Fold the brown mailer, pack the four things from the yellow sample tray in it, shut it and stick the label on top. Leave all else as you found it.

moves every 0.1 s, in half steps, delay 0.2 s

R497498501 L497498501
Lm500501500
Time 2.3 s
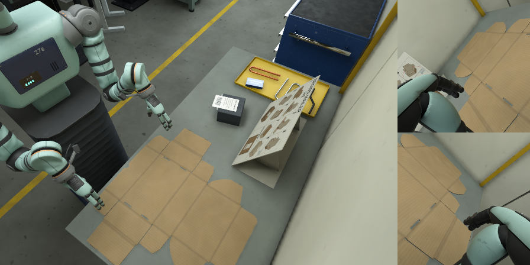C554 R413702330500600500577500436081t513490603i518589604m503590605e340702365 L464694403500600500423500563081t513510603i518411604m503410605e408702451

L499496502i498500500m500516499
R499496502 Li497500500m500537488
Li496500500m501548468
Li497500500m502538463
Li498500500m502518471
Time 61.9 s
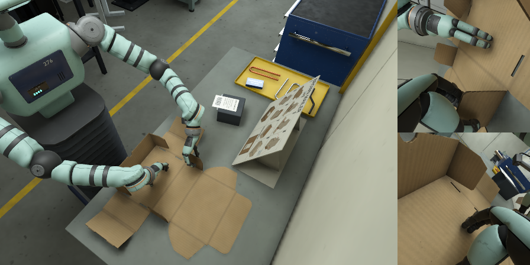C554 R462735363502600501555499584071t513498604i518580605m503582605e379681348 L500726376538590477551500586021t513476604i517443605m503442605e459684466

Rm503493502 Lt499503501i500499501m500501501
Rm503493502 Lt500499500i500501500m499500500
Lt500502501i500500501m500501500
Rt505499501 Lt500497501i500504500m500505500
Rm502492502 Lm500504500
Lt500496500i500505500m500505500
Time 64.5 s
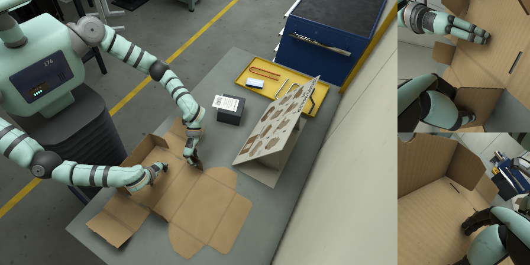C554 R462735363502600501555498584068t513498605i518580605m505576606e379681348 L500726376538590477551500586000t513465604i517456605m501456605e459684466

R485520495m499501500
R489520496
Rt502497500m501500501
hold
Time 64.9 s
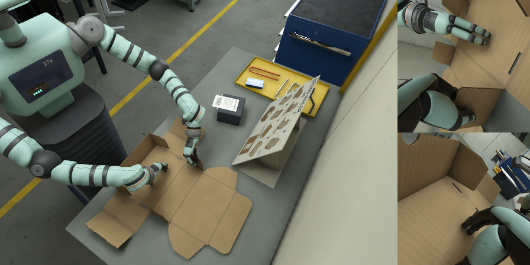C554 R461735363501600500555500584067t511500605i518580605m502579604e379681348 L500726376538590477552500586000t513465604i517456605m501456605e459684466

Rm502501502 L498496499
Rt503496499 L496492501501500503500
Rm502502502 L491488503503500503500t504470483m503511494
L485482506503500503500
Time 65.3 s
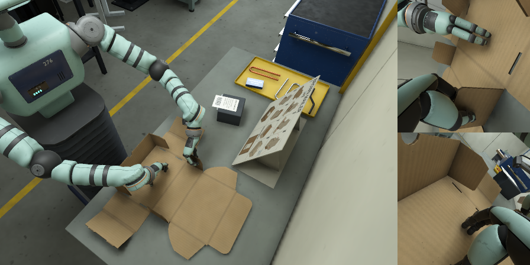C554 R461735363501600499555500584067t511500605i518580605m503579604e379681348 L500726376537590477552500586000t513465604i517456605m501456605e459684466

Rt503495499 L480478510504500506500
Rm502503502 L473478512506500508500
L468476515505500510500
Rt502497500m500502502 L465478518505500510500
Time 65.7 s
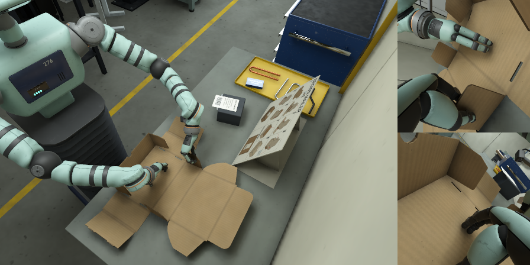C554 R461735363501600500554499584071t514497604i518580605m506580604e379681348 L495723379533592481552500586000t512466604i517456605m501457604e460683469

L462484519505500510500
Rt500499501m499502503 L460490518505500510500
Rm498501503 L462496519507500511500
Rt498501500 L462504519507500511500
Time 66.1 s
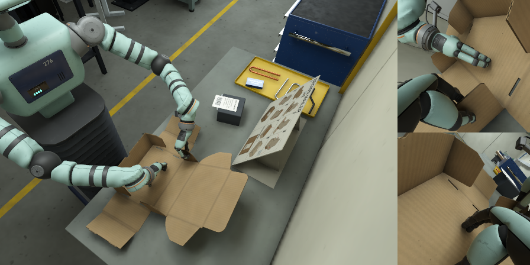C554 R461735363501600501554499584073t515495604i518580605m507582604e378681348 L488721383527595484552500586000t512466604i517456605m501457604e461682474

Rt497502500m497500503 L464512520507500511500
L469518517507500511500
Rt497502500m496499502 L474524515507502511500
Rt497502500m496499502 L479526512
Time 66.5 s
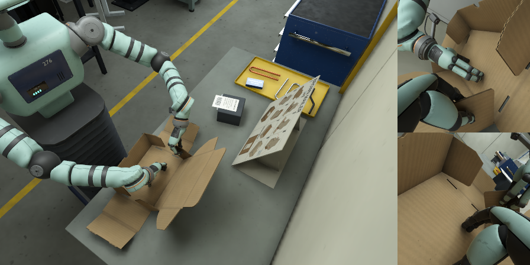C554 R460735363502600501554498584073t514496604i518580605m506582605e378681348 L482722387522597487551500586000t511466604i517456605m501457604e460683478

Rm496498502 L487526508502500507500
Rt498503500m496498502 L494520504503500505500
R499510496t498503500m496497502 Li499521488m503508496
R499472496
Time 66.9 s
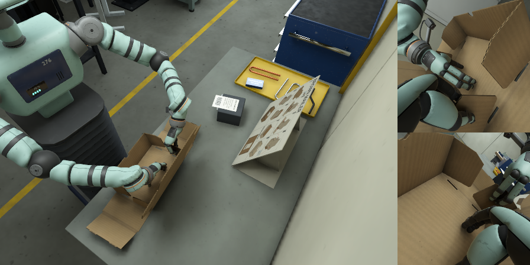C554 R460735363502600501554498584072t512497604i518580605m504583605e379681348 L478724389519597488552500586000t511466604i517456605m501457603e459684480

R499440496
R498448499t501500500m501499499 Lt505469482m500507497
R497478501t501499500m502500498 Li499521489m500508496
Rm503501498
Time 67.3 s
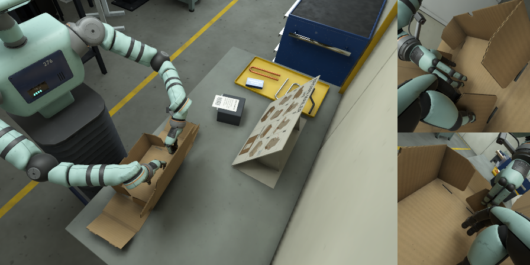C554 R460727363500600499555501584069t512499604i518580605m501580607e377680345 L478724389518598488552500586000t512465604i517456605m504457604e459684480

Rt501499500
hold
hold
R499498497
hold
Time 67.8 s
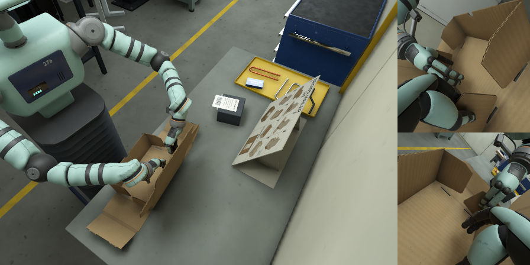C554 R460726363499600499555501584070t513498604i518580605m504581605e378680345 L478724389518598488552500586000t512465604i517455605m505456604e459684480

hold
R498492499t500502500i500498500m500499500 L500512500500500500500
R498452499t500507500i500492500m500494500 L499514502496498492500
R497414501t500512500i500488500m500488500 L499516504492496485500
R481414513t500505500i500496500m500498500 L499516504492496480500
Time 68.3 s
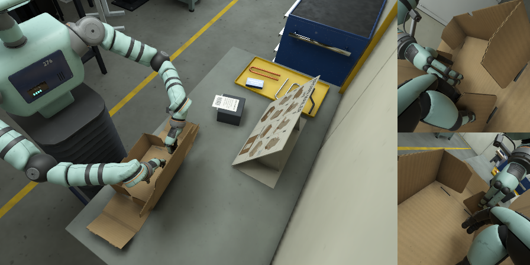C554 R460724363499600499555501584069t513499604i518579605m504580605e377679343 L478724389519597488551501586000t513465604i517455605m505456604e459684481

R460434527t501516500i500490500m500495500 L499518504492496480500
R435462544502498501500t500503500i500497500m500497500 L501518503490496480500
R415488560t500507500i500495500m500496500 L501516503490496480500t505471483i499522488m499510495
R404498567501498503500t501517497i500488499m500491499 L499514504490496480500
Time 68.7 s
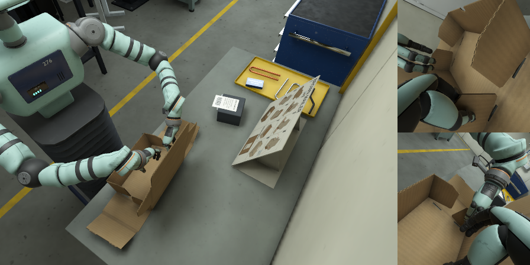C554 R454708367500600499555501584048t513511605i518569605m504573605e372680336 L478725389533592481549500587000t512465604i517455605m505456604e455688486

R401500568t500498500i500501500m500498500 L499512504491496482500
R409508565 L499512502496496488500
R423522554
R453552533e460544518 L503508499500500500500
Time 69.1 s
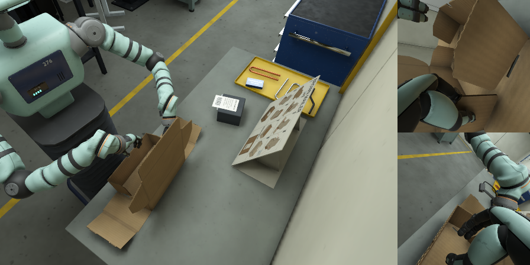C554 R434707381500600498554501584033t513519604i518563605m504567605e360687332 L478726389546585476546500589000t512465604i517456605m507456604e450692489

R484574511e467548531
R509560497 Li498520489m497511494
R527530488 L504508501501500498500
R536506480 L502510501496500488500
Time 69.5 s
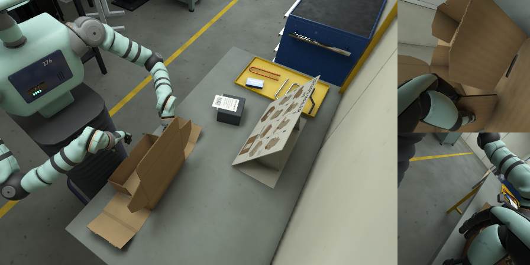C554 R427720387499600499554501584045t513511605i518568605m504568605e353695337 L478727389547585475546501589000t512465604i518456605m507456604e450692489

R536494480 L499510502490500478500
R523492489 L497512503488500473500e457534515
L497512503486500472500
Rm499500500 L497512503486500472500t506469483
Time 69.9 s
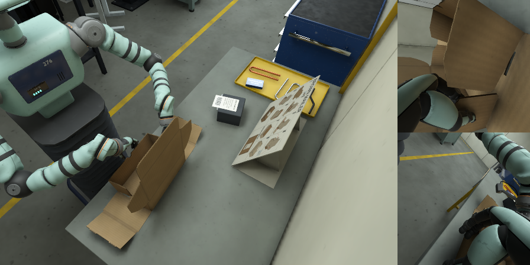C554 R433721383499600499554501584045t513511605i518568605m504568605e358693337 L478727389556578471546500589000t512466604i518457605m507456604e445696492

L497510501487500470500
L497512501487500470500
R492498497 L497512501488500473500
R463494490 L497512503494500481500t505469482m497509495
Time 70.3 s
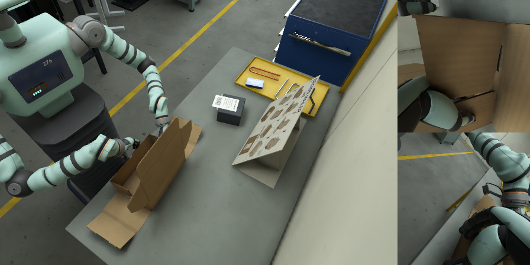C554 R433721383499600499554501584045t513511605i518568605m503568605e358693337 L478727389570560463546501589000t512466604i518457605m507456604e436702495

R429486479 L496516505
R419476452e429500453
R423470426e425486448
R429466409e422472443
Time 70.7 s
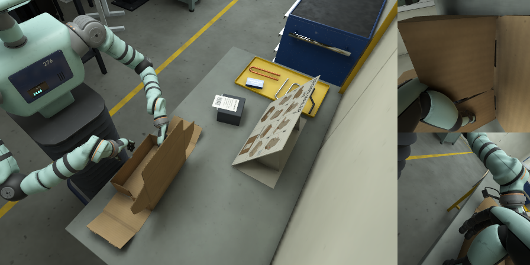C554 R422718377500600499554501584045t513511605i518568605m503568605e347694330 L478726389573556461546500589000t512466604i518457605m505456604e436702495

R434464400502502501500e419466446
R447472392505516497500e412476460
R461480384507532492500e406486477
R469488378510544489500e407494494
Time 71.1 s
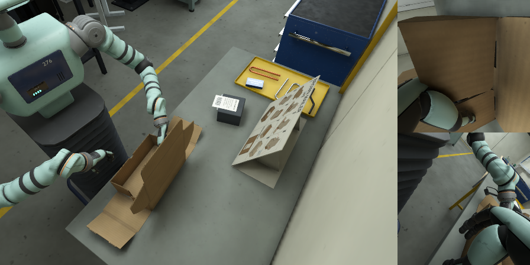C554 R409712359501600500556499583045t513511605i518568605m503568605e328688320 L478726389573556462546500589000t512466604i518457605m505456604e436702495

R473494377511550487500e415502508
R481506380508548488500e436508515
R488518384508544490500e458512518
R496528391507536492500
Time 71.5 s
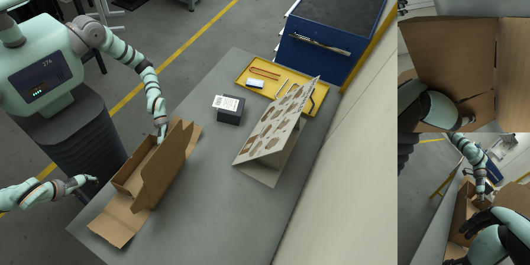C554 R403710333511599506579487560045t513511605i518568605m503568605e310689321 L478726389573556462546500589000t512466604i518457605m505456604e436702495

R502538399504528493500
R505544403503524492500
R504544411502522494500
R503528446501514496500
